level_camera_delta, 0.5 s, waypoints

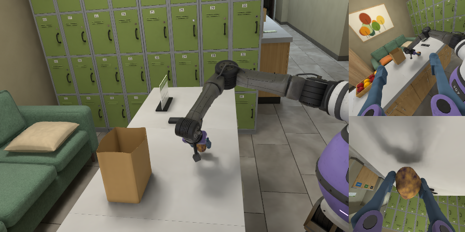R 61 596 968, 24 71 66, -95 3 31, 52. L 439 195 467, -68 17 72, 73 9 67, 100. Camera 656, -3 43 90, 100 8 0

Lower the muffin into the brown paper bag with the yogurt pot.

R452351469465528551499 L501500500
